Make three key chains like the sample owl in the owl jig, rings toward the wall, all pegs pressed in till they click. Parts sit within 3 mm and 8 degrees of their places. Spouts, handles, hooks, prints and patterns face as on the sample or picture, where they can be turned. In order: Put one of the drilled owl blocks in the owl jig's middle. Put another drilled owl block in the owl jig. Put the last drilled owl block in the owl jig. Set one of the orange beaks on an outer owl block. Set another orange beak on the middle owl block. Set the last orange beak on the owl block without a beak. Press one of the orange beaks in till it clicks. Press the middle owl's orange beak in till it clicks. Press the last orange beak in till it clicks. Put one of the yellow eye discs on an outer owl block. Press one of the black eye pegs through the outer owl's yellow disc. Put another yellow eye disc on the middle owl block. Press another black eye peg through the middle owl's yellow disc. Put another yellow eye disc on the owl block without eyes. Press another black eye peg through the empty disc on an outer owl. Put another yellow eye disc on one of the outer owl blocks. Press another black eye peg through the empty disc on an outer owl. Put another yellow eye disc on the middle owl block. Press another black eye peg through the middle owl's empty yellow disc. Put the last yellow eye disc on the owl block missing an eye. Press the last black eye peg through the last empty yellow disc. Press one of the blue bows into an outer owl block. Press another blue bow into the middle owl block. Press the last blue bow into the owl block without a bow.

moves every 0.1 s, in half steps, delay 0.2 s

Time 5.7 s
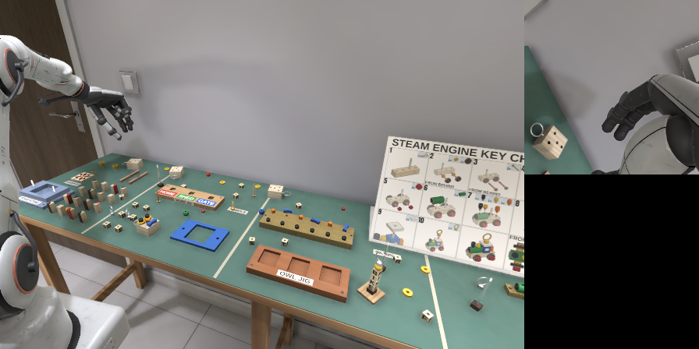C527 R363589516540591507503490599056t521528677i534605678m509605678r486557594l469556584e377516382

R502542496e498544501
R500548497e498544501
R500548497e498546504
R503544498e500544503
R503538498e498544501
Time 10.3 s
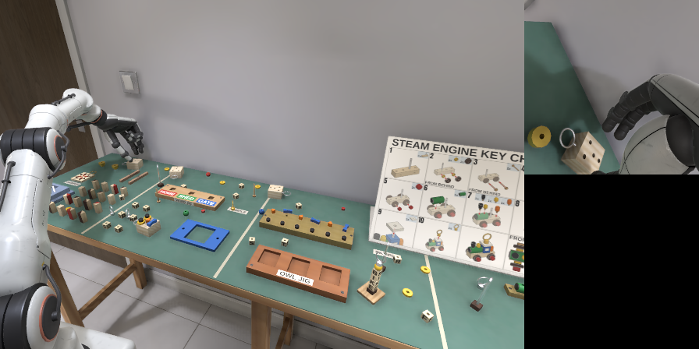C527 R364618528540592500505498600057t521527677i534606678m509606678r486557594l469556584e375561396

R503522498
R503522498
R502518496
R502514496
R500508497
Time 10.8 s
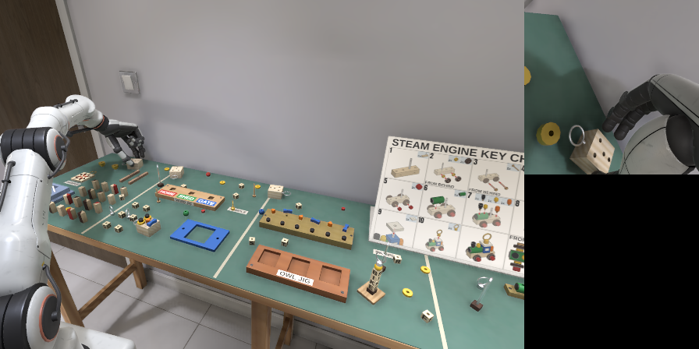C527 R365624528540591500505498600057t521527677i534606678m509606678r486557594l469556584e375561396

R502502499
hold
hold
R500498497
hold
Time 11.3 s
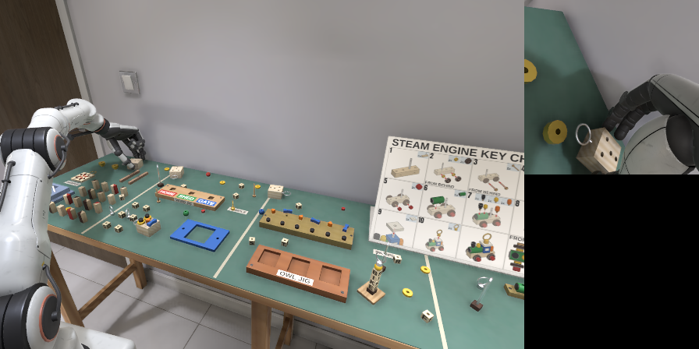C527 R365626528540592500505498600057t521527677i534606678m509606678r486557594l469556584e375561396

hold
Rt500506500i500496500m500495500
hold
Rt500506500i500496500m500495500
Rt500505500i500496500m500495500
Rt500505500i500496500m500495500
Rt500501500i500496501m500499500
Rt500500499i500496500
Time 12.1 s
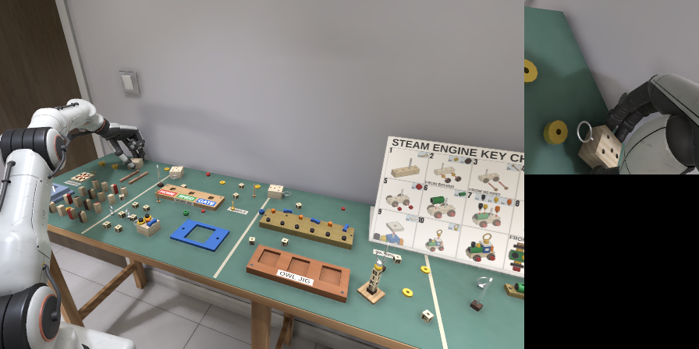C527 R365626528540592500505498600044t521535677i534600678m509599678r486557594l469556584e375561396

Rt500505499i500499500m500497499l501500500
Rt501512498i499498499m500494499r499500497l501500498
Rt502517497i499496499m500492498r500500496l501501496
Rt501517496i499494498r500500496
Ri499492498m500491497r500500496l501501496
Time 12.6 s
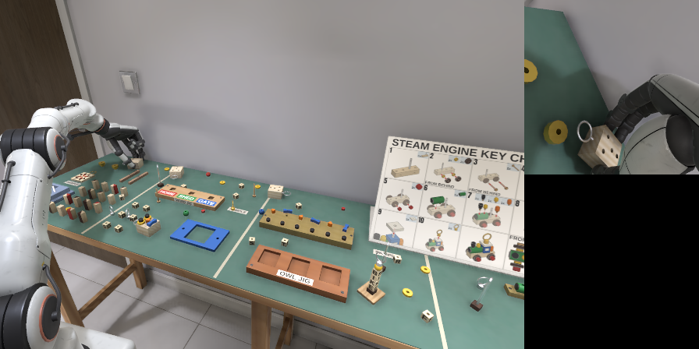C527 R365626528540592500505498600041t521536677i534599678m509599678r486557592l470556583e375561396

Rr500500496l501501497
Rr500500496l501501497
Rr500501496l500501497
R502488499
R502472499500502500500r499501496l500501497
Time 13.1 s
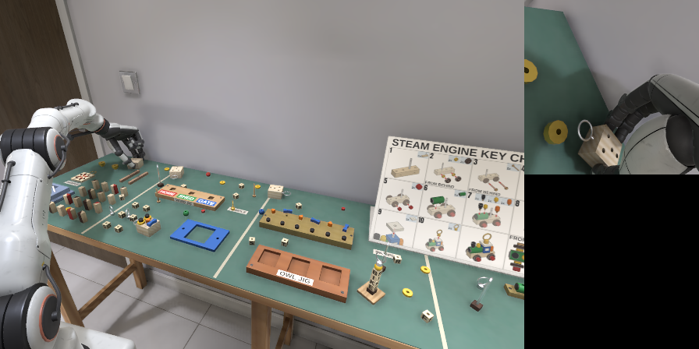C527 R365626528540592500505498600040t522537677i533598678m509598678r486557586l470558577e375561396

R504452495500506500500
R509434491500512500500r499501497l500501497
R525426480500518500500
R549430465500522500500r500502498
R572444453500524500500
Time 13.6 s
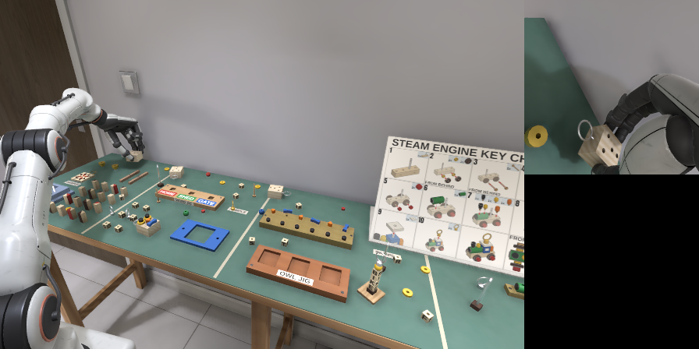C527 R367614526540592497513498599040t522537677i533598678m509598678r486559581l469559573e375561396

R590464447500526500500
R602484446500526500500
R603492448500526500500
R606496448499526498500
R604496450499526498500
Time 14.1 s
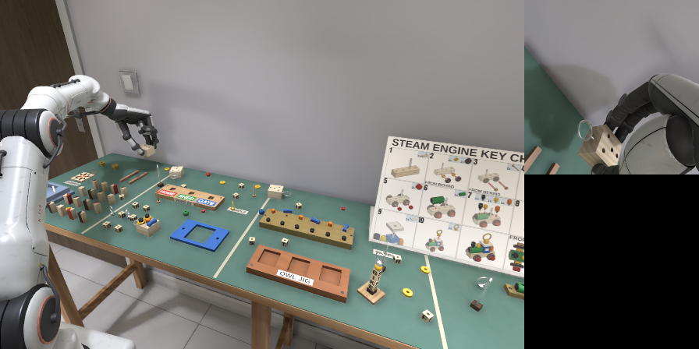C527 R387606514538592490533497594040t522537677i533598678m509598678r486560580l469559572e381549388

R604498450499526498500
R604498450499526498500
R606500448499526498500
R603498448500526500500
R603498448500526500500
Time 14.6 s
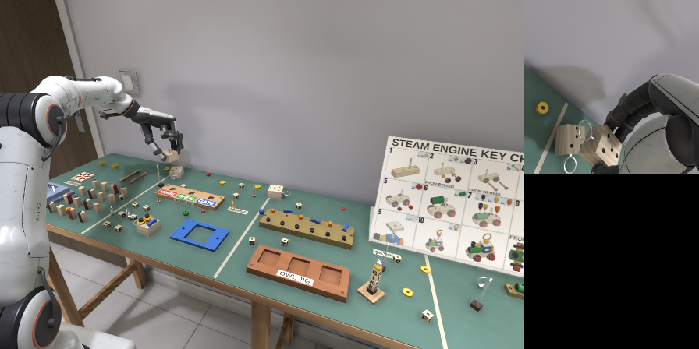C527 R417605499533592481557497582040t522537677i533598678m509598678r486560580l469559572e393538379

R603498448499526498500t499515497r499502499
R603500445499526498500
R599498443499526498500
R596498438499526498500
R591498432499526498500
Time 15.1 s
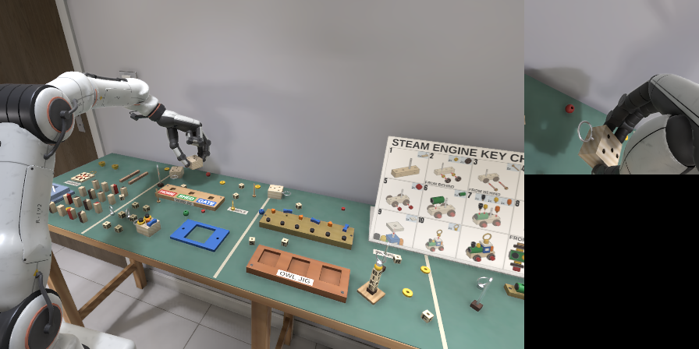C527 R444605485527592474575497566040t520537677i533598678m509598678r485561579l469559572e401533373

R584498425500524497500
R581498417500524497500
R574498412499526498500
R572500411499526498500
R569500411499526498500
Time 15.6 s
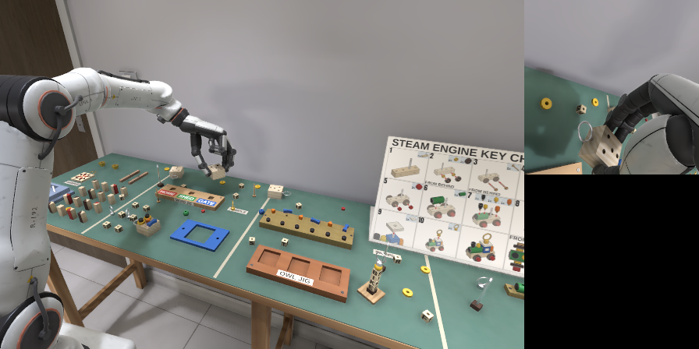C527 R464605467521593469587496549040t520537677i533598678m509598678r485561579l469559572e405529366

R568498409499526498500
R568498406499526498500
R568498406499526498500t502516496
R567498408499526498500
R567498408499524498500
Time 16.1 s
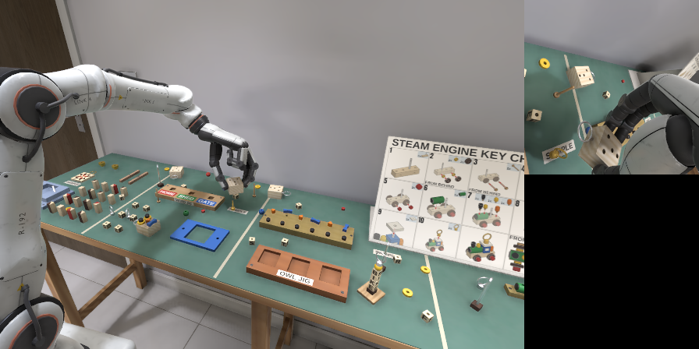C527 R484605440513593465597496524040t521537677i533598678m509598678r485561579l469559572e410525354

R567500405499524498500
R565498406499526498500
R567500408499526498500
R567500408499526498500
R568500406499526498500
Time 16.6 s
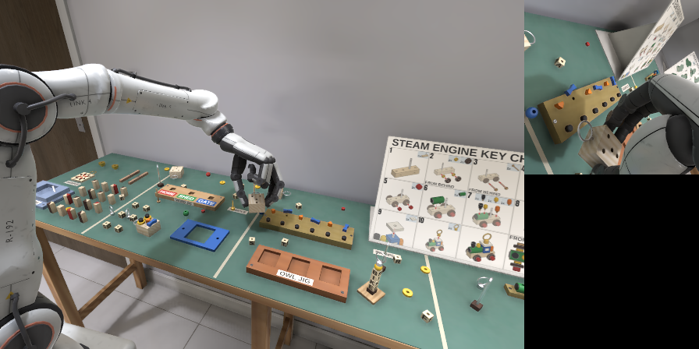C527 R499605417505593464600496503040t521537677i533598678m509598678r485561579l469559572e412523348

R567502408499524498500
R565508409498524497500
R566516410496526498500
R558530423497524500500
R545546446499520498500
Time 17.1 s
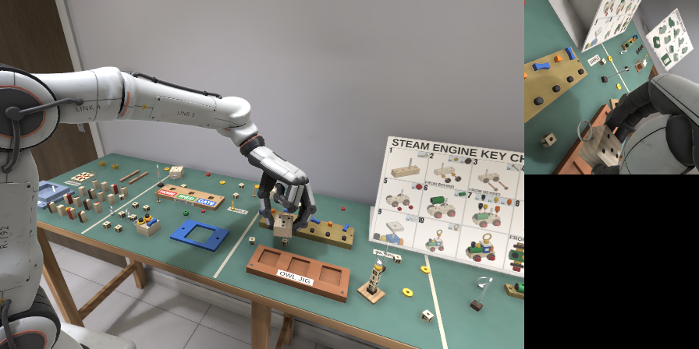C527 R519607390496593464597496477040t521537677i533598678m509598678r485561579l469559572e418523344

R531552465498516497500
R520546480498512497500
R510530490
R504512495
hold
